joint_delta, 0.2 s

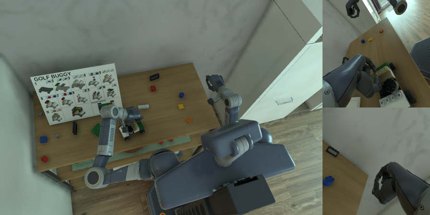R joints 15 24 -10 125 9 -81 -3, 520 -208 151, 50 0 -87, 86 9 50, 0, tips 17 40 105, 20 51 108, 7 44 67, -10 42 60, -22 40 55. L joints 74 70 -78 97 104 -83 -55, 416 257 58, -2 -3 -100, -24 97 -2, 4, tips 18 -33 106, 19 -59 108, 6 -45 63, -10 -43 56, -22 -42 51. Torso joints 430. Base. Camera -117 363 1268, 43 -20 -88, -28 -96 9

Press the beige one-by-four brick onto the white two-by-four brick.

R500501500500500500500500t501502499i501498499m500500500r500500500l501500500 L498501501499499499501497t500500500i500500500m500500500r500501500l500500500 B500500500
